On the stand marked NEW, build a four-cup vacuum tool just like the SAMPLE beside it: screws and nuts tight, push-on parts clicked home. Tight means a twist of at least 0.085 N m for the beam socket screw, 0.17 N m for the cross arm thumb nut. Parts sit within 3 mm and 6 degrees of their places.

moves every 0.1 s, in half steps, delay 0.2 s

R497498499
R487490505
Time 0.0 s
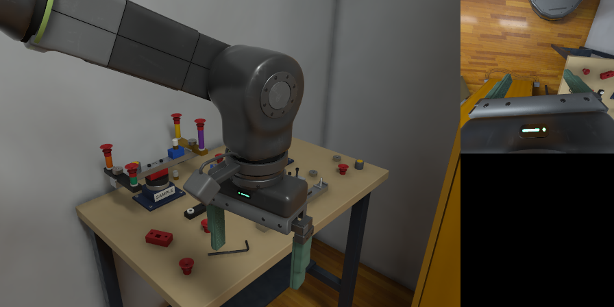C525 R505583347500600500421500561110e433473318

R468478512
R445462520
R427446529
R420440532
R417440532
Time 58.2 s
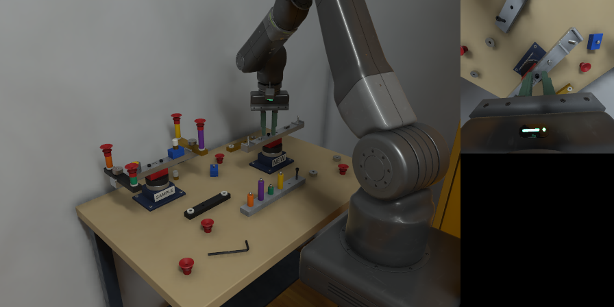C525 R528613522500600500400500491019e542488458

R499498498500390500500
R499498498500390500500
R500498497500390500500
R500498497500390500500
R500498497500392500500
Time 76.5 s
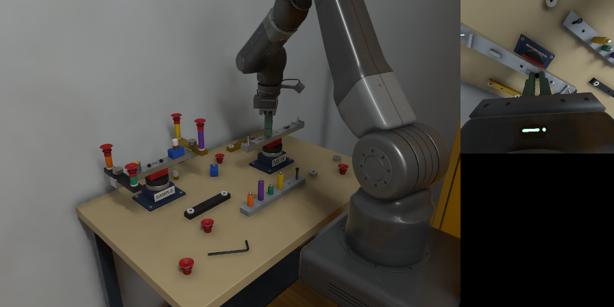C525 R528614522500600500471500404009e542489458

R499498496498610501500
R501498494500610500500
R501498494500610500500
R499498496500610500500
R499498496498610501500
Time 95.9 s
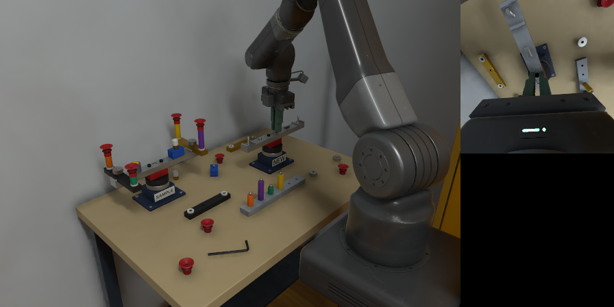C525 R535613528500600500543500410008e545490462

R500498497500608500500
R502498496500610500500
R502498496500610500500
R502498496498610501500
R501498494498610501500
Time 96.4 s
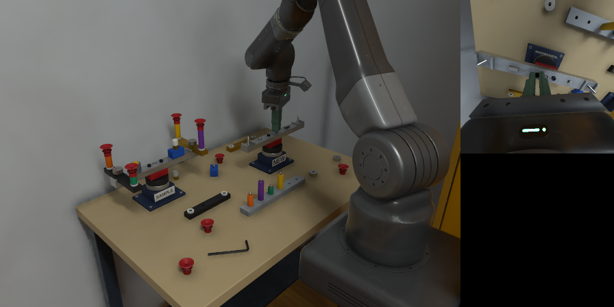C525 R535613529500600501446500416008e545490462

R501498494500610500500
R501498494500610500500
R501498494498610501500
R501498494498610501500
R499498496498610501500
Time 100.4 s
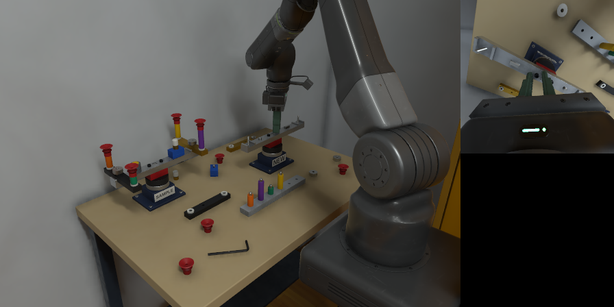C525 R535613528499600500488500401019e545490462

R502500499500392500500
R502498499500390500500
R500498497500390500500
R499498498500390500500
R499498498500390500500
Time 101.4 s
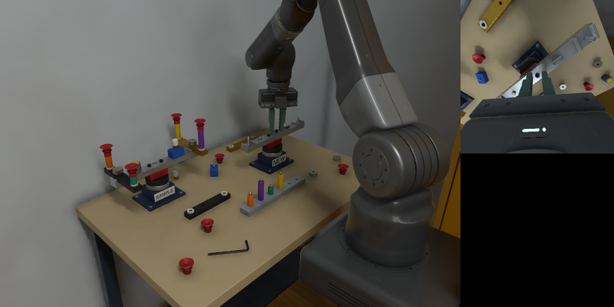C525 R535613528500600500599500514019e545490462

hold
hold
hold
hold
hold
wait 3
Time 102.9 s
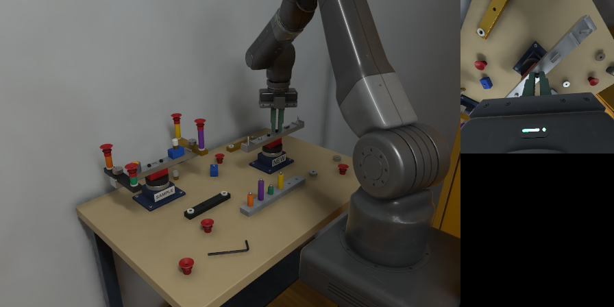C525 R535614528500600500600500491009e545490462

R500498497500610500500
R500498497500610500500
R500498497500610500500
R500498497500610500500
R500498497500610500500
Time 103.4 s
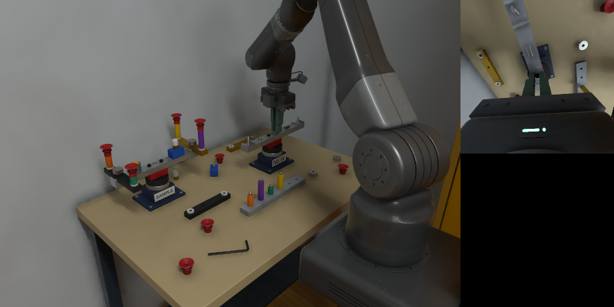C525 R535614528499600500544500410009e545490462

R500498497500608500500
R500498497500608500500
R500498497500610500500
R501498494498610501500
R501498494498610501500
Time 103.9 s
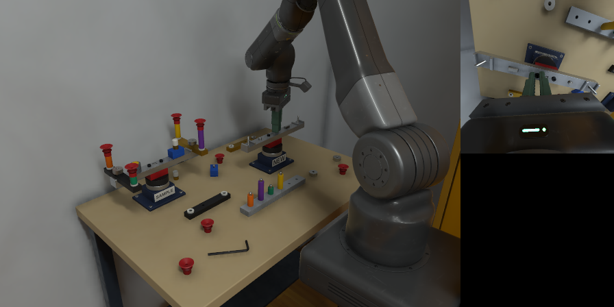C525 R535614528500600501446500416009e545490462

R501498494500610500500
R499498496500610500500
R499498496498610501500
R499498496498608501500
R499498496498608501500
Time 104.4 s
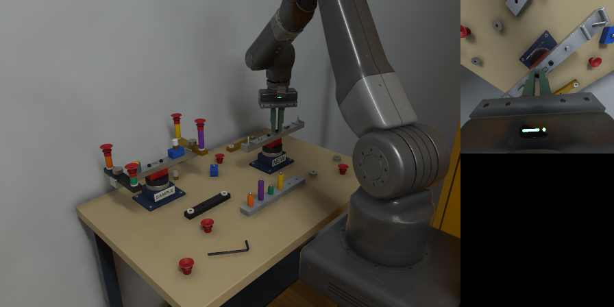C525 R535614529500600501400500504009e545490462

R499498496500610500500
R499498496500610500500
R499498496501610502500
R499498496501610502500
R498498497498610501500
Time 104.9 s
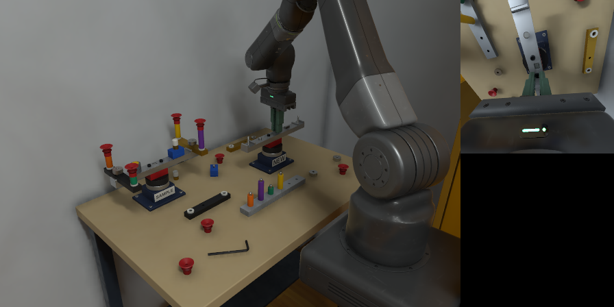C525 R535614528500600500451500587009e545490462

R498498497498610501500
R498498497501610502500
R498498497501608502500
R498498497500602500510
R498498497500564500500
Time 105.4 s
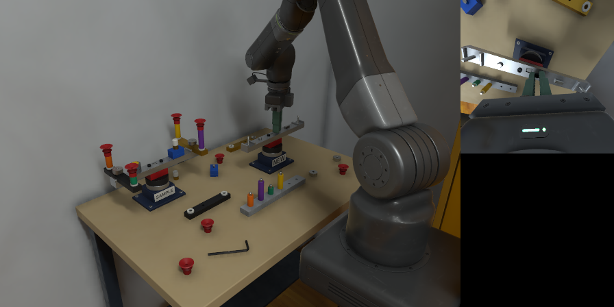C525 R535614528500600500550500587009e545490462

hold
R499498498501504502500
R499498498500494500500
R500498497500454500500
R500498497500412500500
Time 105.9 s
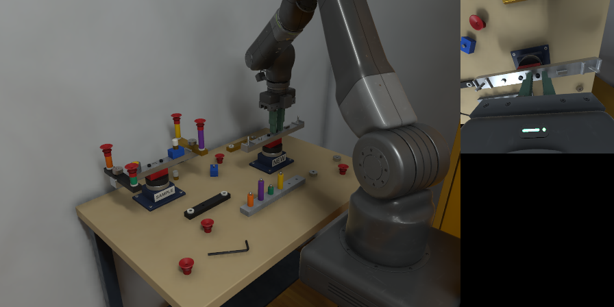C525 R535614528500600500579500561019e545490462

R502498499500394500500
R502498499500390500500
R500498497500390500500
R500498497501390502500
R499498498501390502500
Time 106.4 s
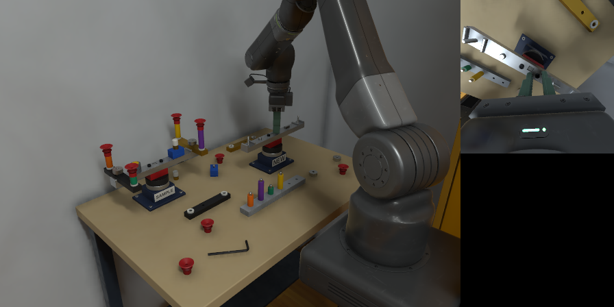C525 R535614528500600500506500600019e545491462

R500498497500392500500
R500498497500392500500
R500498497500390500500
R500498497502390499500
R499498498502390499500
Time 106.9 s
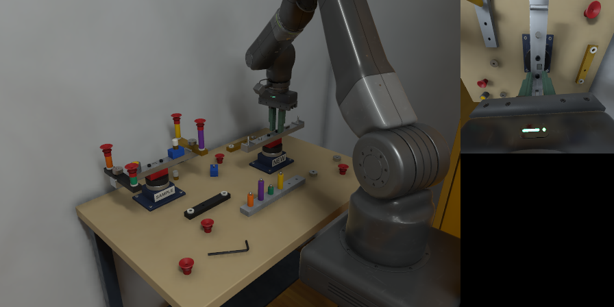C525 R535614528499600500418500557019e545490462

R499500498500390500500
R500500497500390500500
R500498497500392500500
R500498497500392500500
R502498499500390500500
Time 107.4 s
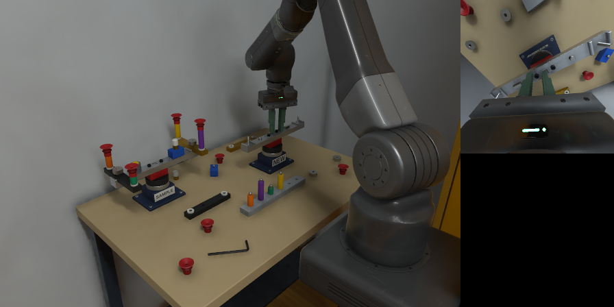C525 R535614528500600500409500459019e545490462

R502498499500390500500
R500498497502390499500
R500498497502390499500
R499498498500390500500
R499498498500390500500
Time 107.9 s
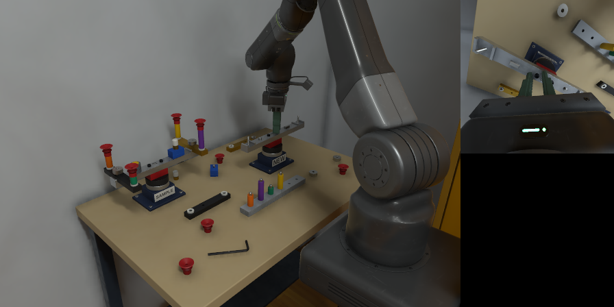C525 R535614528500600500488500401019e545490462

R500498497500392500500
R500498497500392500500
R500498497500390500500
R500498497500390500500
R500498497501390502500
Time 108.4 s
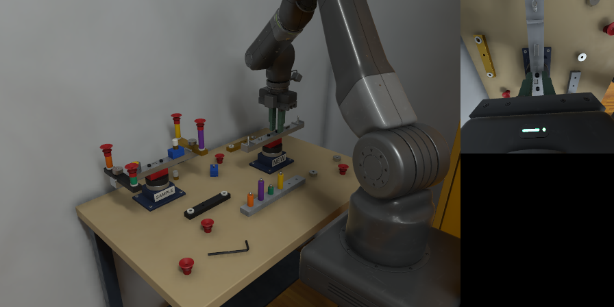C525 R535614528500600500579500438019e545490462

R500498497501398502500
R502498499500436500500
hold
R499500498
R500500497500500500481
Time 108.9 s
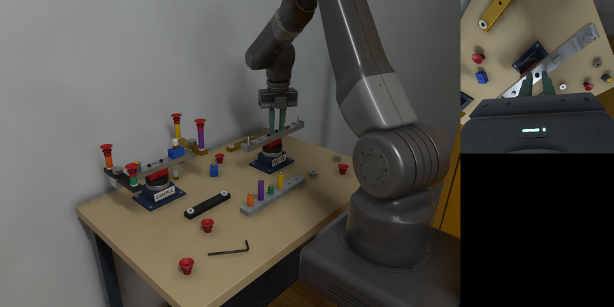C525 R535613528500600500599500514019e545490462

R500498497
hold
hold
hold
hold
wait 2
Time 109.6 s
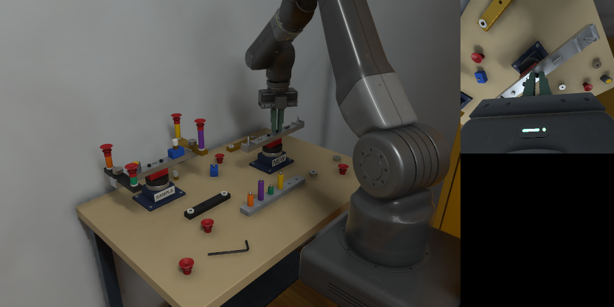C525 R535614528500600500599500514008e545491462

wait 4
R498498497501546502500
R498498497501592502500
R498498497500608500500
R499498498500610500500
R500498497500610500500
R500498497500610500500
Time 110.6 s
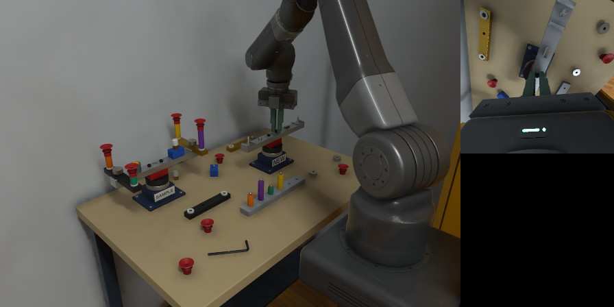C525 R535614528500600500588500452008e545490462

R500498497500610500500
R499498496500610500500
R499498496500610500500
R499498496500610500500
R499498496500610500500
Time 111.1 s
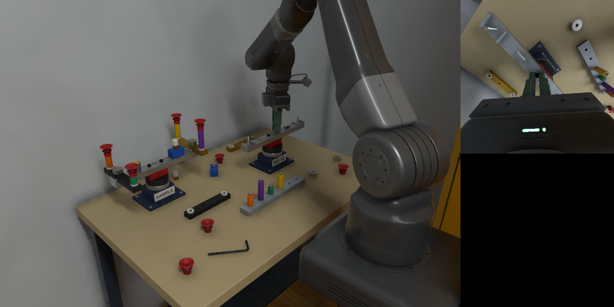C525 R535614528500600500504500400008e545490462

R499498496500610500500
R499498496500608500500
R499498496500608500500
R499498496500610500500
R499498496500610500500
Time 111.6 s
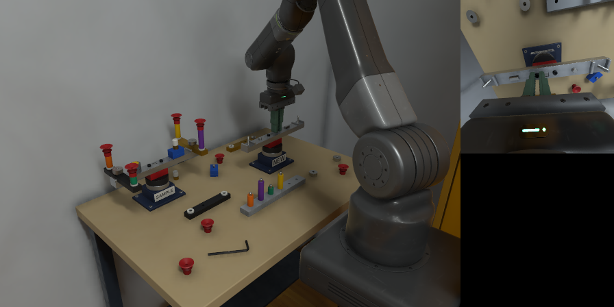C525 R535614529500600500417500445008e545490462

R498498494500610500500
R498498494500610500500
R498498494500608503500
R498498494500608503500
R498498494498610501500
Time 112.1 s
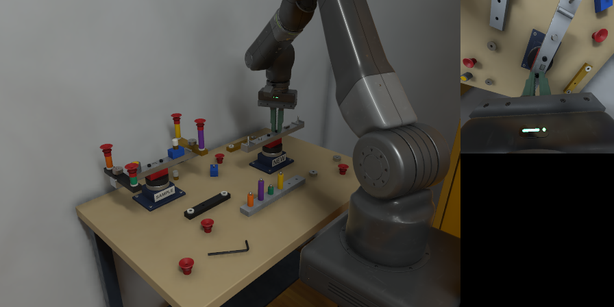C525 R535614529500600500410500543008e545490462

R498498494500610500500
R498498494500610500500
R496498495498610501500
R496498495500610503500
R496498495501608502500
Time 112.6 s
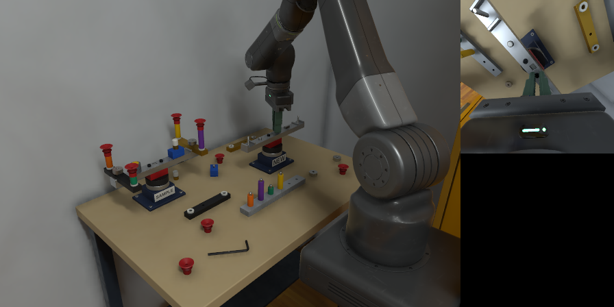C525 R535614528500600500491500600008e545490462

R498498497500608500500
R498498497500602500511
R498498497501564502500
R498498497501524502500
hold
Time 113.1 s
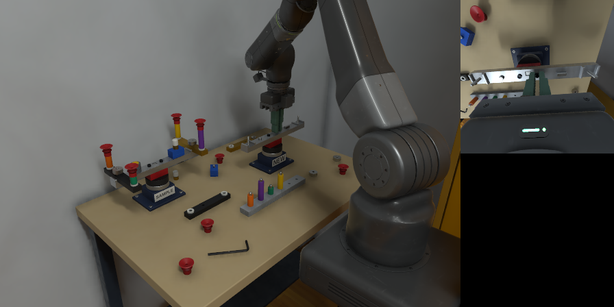C525 R535614528500600500576500565008e545491462

hold
hold
R500498497500492500500
R500498497500454500500
R500498497500412500500
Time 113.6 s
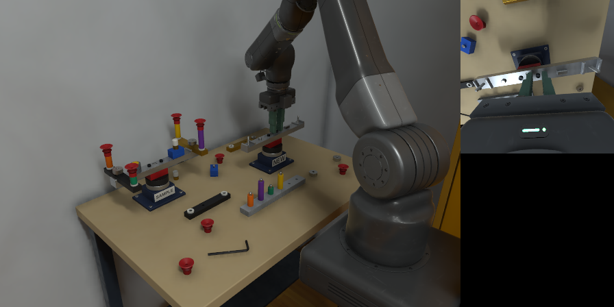C525 R535614528500600500579500562019e545490462

R500498497500394500500
R500498497500390500500
R499498498500390500500
R500498500500390500500
R500500497500390500500
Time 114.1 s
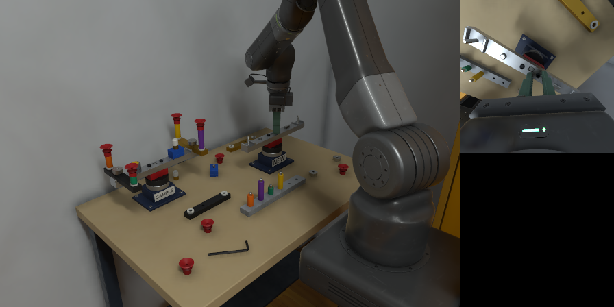C525 R535614528500600500506500600019e545490462

R500500497500392500500
R500498497500392500500
R500498497500390500500
R500498497500390500500
R500498497500390500500
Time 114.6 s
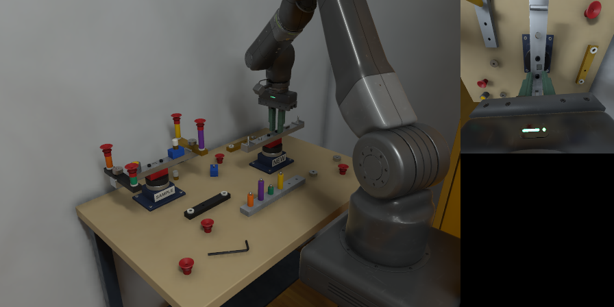C525 R535614528500600500418500557019e545491462

R502498499500390500500
R502498499500390500500
R499498498500392500500
R499498498501392502500
R500498497501390502500
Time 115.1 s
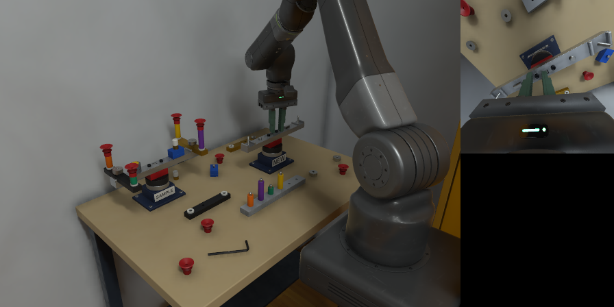C525 R535614528500600500409500459019e545491462

R500498497502390499500
R500498497502390499500
R500498497500390500500
R500498497500390500500
R500500497500392500500
